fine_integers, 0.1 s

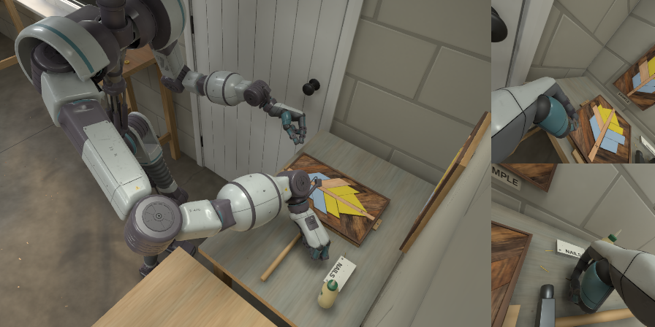R 757 -116 863, 8 -7 -99, 78 -62 11, 0, tips 24 50 132, 28 65 135, 9 54 81. L 557 282 947, 57 -68 -47, -72 -68 11, 0, tips 20 -49 152, 26 -65 155, 9 -54 85. Base. Camera 787 -750 1897, -27 63 -73, 90 43 3
75655,-11590,86282,27410,13189,650,0,2433,4952,13211,2829,6501,13461,886,5433,8104,55734,28163,94658,21711,-8519,12344,0,1978,-4899,15227,2638,-6514,15476,859,-5437,8484,0,0,0

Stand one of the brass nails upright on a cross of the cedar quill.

75638,-11562,87085,27410,13198,639,55,2442,5058,13153,2814,6342,13389,885,5490,8352,55705,28152,94645,21714,-8520,12341,0,2074,-5085,15133,2573,-6296,15492,860,-5432,8456,-4,-5,0
